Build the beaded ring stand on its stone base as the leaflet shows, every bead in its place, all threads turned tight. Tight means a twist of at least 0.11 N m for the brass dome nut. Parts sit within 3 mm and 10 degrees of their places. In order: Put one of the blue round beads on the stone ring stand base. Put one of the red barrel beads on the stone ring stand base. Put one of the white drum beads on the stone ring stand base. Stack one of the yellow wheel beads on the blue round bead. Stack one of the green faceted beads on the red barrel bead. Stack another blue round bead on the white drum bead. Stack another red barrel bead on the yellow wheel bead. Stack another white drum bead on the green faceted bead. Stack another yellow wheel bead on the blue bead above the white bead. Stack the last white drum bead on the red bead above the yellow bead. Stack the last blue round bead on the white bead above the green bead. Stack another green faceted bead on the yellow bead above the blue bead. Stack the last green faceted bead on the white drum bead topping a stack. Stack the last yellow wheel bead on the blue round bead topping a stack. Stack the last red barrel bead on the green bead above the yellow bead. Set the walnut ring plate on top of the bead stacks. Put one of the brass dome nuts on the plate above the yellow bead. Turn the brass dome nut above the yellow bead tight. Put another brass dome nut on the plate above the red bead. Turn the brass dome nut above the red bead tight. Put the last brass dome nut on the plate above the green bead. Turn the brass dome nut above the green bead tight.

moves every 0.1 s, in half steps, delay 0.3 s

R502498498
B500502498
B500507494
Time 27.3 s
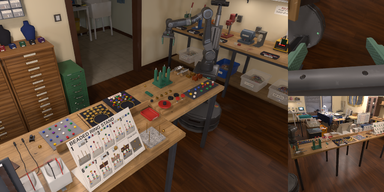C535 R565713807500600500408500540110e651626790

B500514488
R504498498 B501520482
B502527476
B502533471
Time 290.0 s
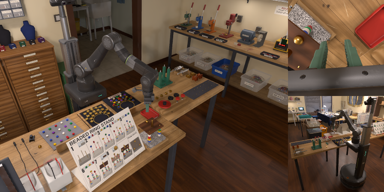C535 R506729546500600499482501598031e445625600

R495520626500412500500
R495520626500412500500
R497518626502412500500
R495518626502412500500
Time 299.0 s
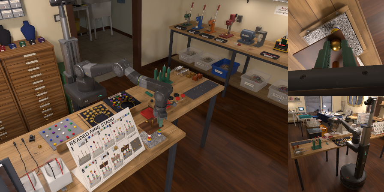C535 R526737513500600500496500400020e462667579

R502498500498614498500
R502498500498616498500
R502498498498616498500
R502498498500616498500
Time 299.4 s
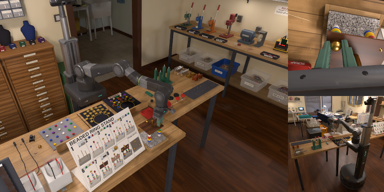C535 R526737513500600500420500440020e462668579

R500498498500616498500
R500498498498614500500
R500498498498614500500
R500498498498616498500
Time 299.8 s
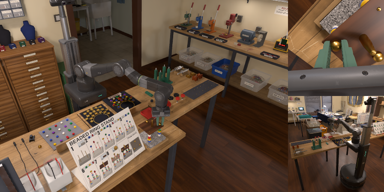C535 R527737513500600501401500515020e462668579

R500498500500616498500
R498498500500616498500
R498498500498616500500
R498498500500614500500
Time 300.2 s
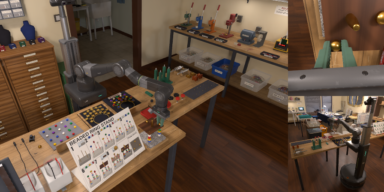C535 R527737513500600500449500586020e462668578

R498498500500588500500
R498498500500542500500
hold
hold
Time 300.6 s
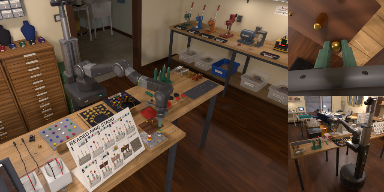C535 R527737512500600500537500593020e462668578

R498498502500500500510
R498498502500500500508
hold
hold
hold
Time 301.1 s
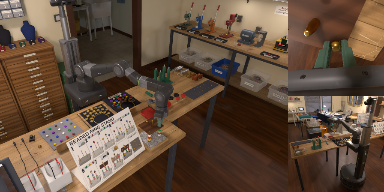C535 R527737512500600500542500591020e462668578

hold
R498498502498492500500
R498498502498454500500
R496496502500412500500
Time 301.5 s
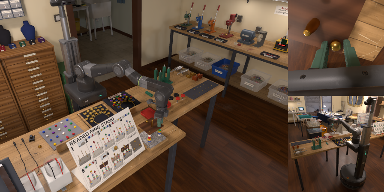C535 R527737513500600500542500591028e462668578

R496496502500396500500
R496496502500394500500
R498496502500392500500
R498496500500392500500
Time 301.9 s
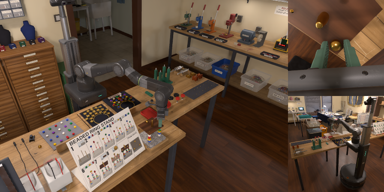C535 R527737513500600499477500597028e462667579

R496498500500392500500
R496498502500392500500
R498498502500394500500
R498498502500394500500
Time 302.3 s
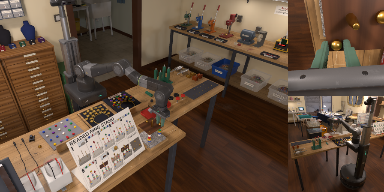C535 R527737512500600499418500557028e462667579

R498498502500392500500
R496498502500392500500
R496498502500394500500
R498498500500394500500
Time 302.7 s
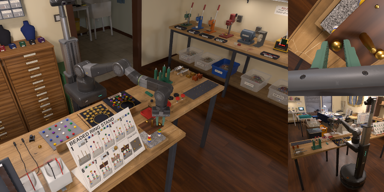C535 R527737513500600500405500468028e462667579

R498498500500392500500
R496500502500392500500
R496498502500392500500
R498498502498394500500
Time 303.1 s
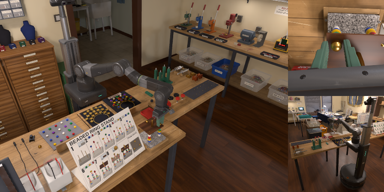C535 R527737512500600500450500413028e462667579

R498498502498394500500
R498498502500392500500
R498498502500392500500
R498498502500392500500
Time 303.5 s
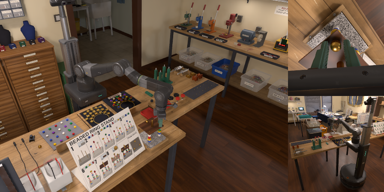C535 R527737513500600500530500405028e462667579

R498496502500392500500
R496498500500394500500
R496500500498394500500
R498500502498392498500
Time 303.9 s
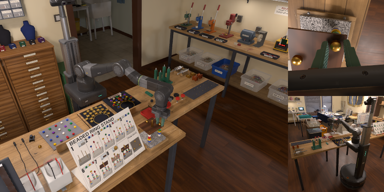C535 R527737513500600500591500458028e462668579

R498498502500392500500
R498496502500400500486
R498498502500440500500
R496498502500480500500
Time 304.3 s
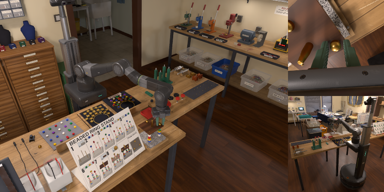C535 R527737513500600500592500539028e462667579

hold
hold
hold
R498498502500508500500
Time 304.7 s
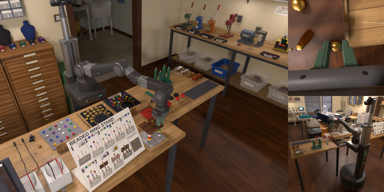C535 R527737513500600500578500562020e462667579

R498498502500550500500
R498498502500594498500
R498498502500612500500
R498498502500614500500
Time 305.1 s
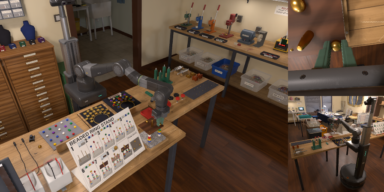C535 R527737513500600500588500548019e462667579

R498498502500614500500
R498498502500616500500
R498498502500616500500
R500498502500616500500
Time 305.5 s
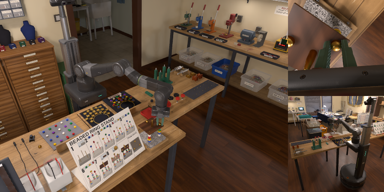C535 R527737513500600500589500454019e462667579

R500498502500616500500
R500498502500614498500
R498498502500614498500
R498498502500616500500
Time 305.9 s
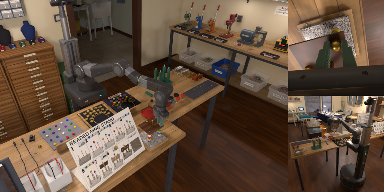C535 R527737513500600500530500405019e462668579

R498498502500616500500
R500498502500614500500
R500498502500614498500
R500498502500616498500
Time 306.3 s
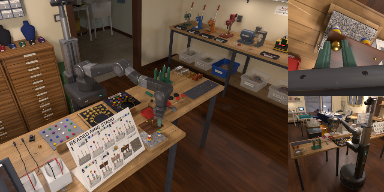C535 R527737513500600500445500417019e462667579

R498498502500616500500
R498498502500614500500
R498496502500614498500
R498496502500616498500
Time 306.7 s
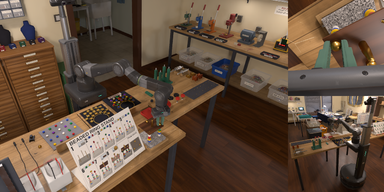C535 R527737513500600500400500490019e462667579

R498496502500616500500
R498496502500616500500
R500496502500616500500
R500496502500614498500
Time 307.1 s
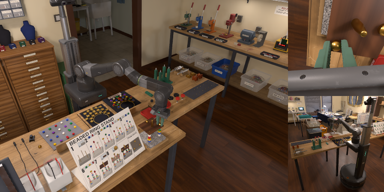C535 R527737513500600500430500571019e462667579

R498496502500614498500
R498496502500608500510
R498496502500568500508
R498496502500526500500
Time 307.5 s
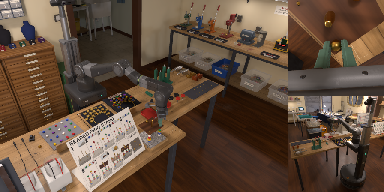C535 R527737513500600500511500599019e462667579

hold
hold
R498500500
hold
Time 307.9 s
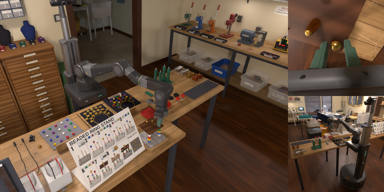C535 R527737513500600500541500591029e462667579

hold
hold
hold
R496498502500450500500
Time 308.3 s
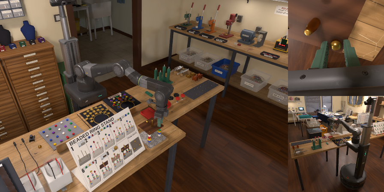C535 R527737513500600500541500591027e462668579

R496498502500400500500
R498498502500386498500
R498498502500386498500
R498498502498384500500
R498498502498384500500
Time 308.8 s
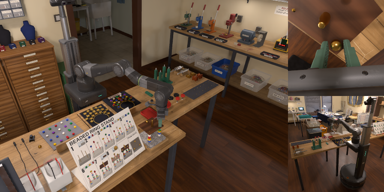C535 R527737513500600500483500598027e462667579

R498498502500384500500
R496498500500386500500
R496498500500386500500
R498498502500384500500
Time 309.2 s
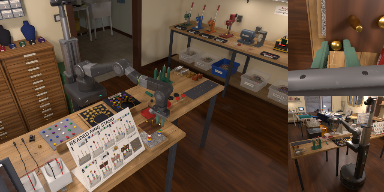C535 R527737513500600500412500548027e462667579

R498498502500384500500
R498498502500384500500
R496498502500384500500
R496498502500386500500
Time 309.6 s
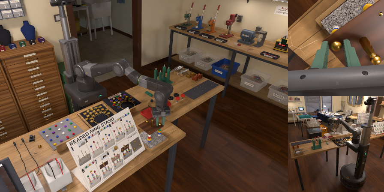C535 R527737513500600500412500452027e462667579

R498498502498386500500
R498498502498384500500
R498498502500384500500
R498498500500384500500
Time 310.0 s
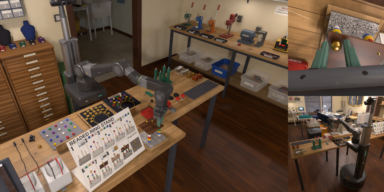C535 R527737513500600500482500402027e462667579

R496498500500384500500
R496498502500386500500
R498498502498386500500
R498498502498384500500
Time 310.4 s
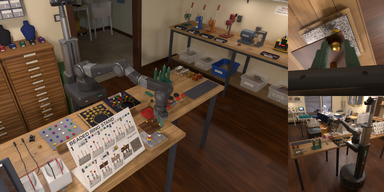C535 R527737513500600500566500425027e462667579

R498498502500384500500
R498498502500384500500
R498498500500384500500
R496498502500394500486
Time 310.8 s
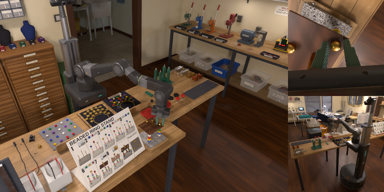C535 R527737513500600500600500504027e462667579

R496500502500434500500
hold
hold
R498498502500508498500
